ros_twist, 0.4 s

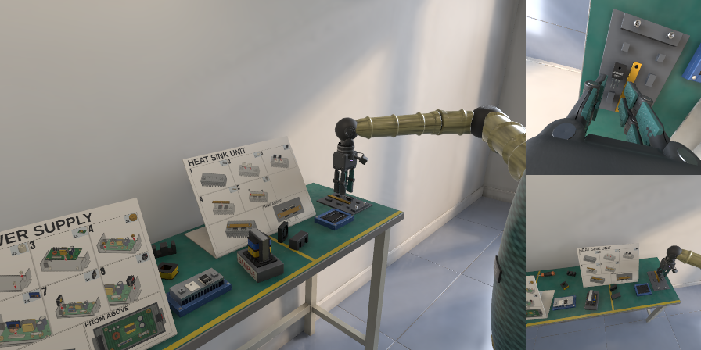R 627 -565 48, 0 0 -100, 44 90 0, 31. Base. Camera 359 738 566, 40 -85 -33, -91 -42 -2

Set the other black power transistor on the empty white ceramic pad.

twist: {linear: {x: 0.000, y: 0.000, z: -0.029}, angular: {x: 0.00, y: 0.00, z: 0.01}}
gripper: {position: 0.031}
cmd_vel: {linear: {x: 0.000, y: 0.000}, angular: {z: 0.000}}
